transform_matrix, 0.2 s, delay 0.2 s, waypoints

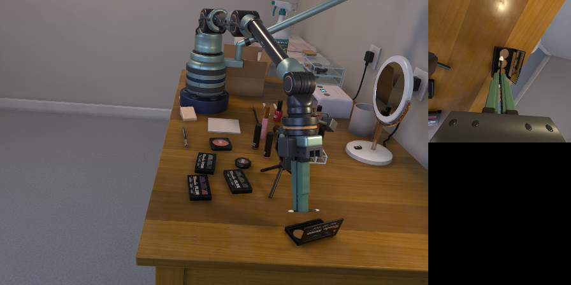R 652 192 57, 35 10 -93, 84 41 37, 3. Camera 1216 -15 467, -89 5 -45, 1 100 8
matrix: -0.415 0.838 0.354 0.652 0.908 0.405 0.104 0.192 -0.056 0.365 -0.929 0.057; gripper: 0.003

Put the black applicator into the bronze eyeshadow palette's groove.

matrix: -0.416 0.838 0.353 0.650 0.908 0.405 0.108 0.199 -0.053 0.366 -0.929 0.047; gripper: 0.006
